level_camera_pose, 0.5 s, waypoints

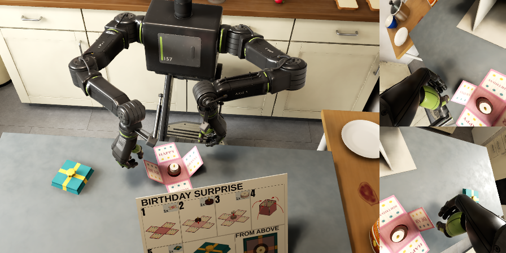R -166 1081 778, 30 89 33, -69 44 -57, 11, tips 15 34 124, 21 60 125, 4 60 125, -12 61 122, -27 63 109. L 61 1079 855, -43 90 7, -90 -44 5, 12, tips 15 -33 124, 21 -60 125, 4 -60 125, -12 -61 122, -28 -63 110. Base. Camera 2030, 1 76 65, 100 -1 0
R459770445530589533431544443011t500500500i500500500m500500500r500500500l500500500 L515770464457590507410456505012t500500500i500500500m500500500r500500500l500500500 B500500500

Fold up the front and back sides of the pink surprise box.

R455765458535593514410537476012 L519764449470593521419463545012i500501500
